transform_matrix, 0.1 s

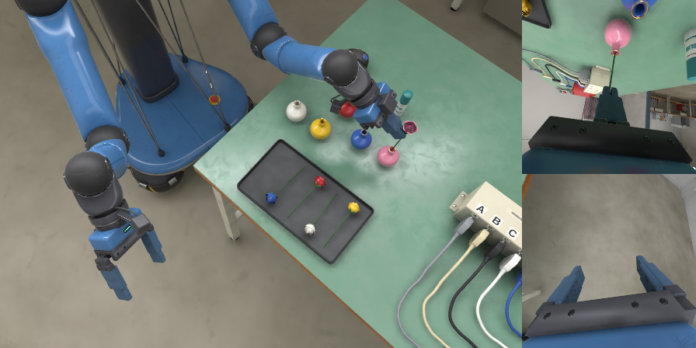R 713 -388 228, 68 -18 -71, 32 -79 52, 94. L 788 250 148, 71 31 -63, -40 92 0, 1. Camera 966 -283 1099, -29 21 -93, 62 79 -1
right matrix: 0.655 0.323 0.683 0.713 0.584 -0.791 -0.185 -0.388 0.481 0.520 -0.706 0.228; gripper: 0.094
left matrix: -0.576 -0.398 0.714 0.788 -0.250 0.918 0.309 0.250 -0.778 0.000 -0.628 0.148; gripper: 0.001

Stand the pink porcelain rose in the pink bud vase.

left matrix: -0.582 -0.398 0.710 0.789 -0.255 0.917 0.306 0.251 -0.773 -0.003 -0.635 0.134; gripper: 0.000
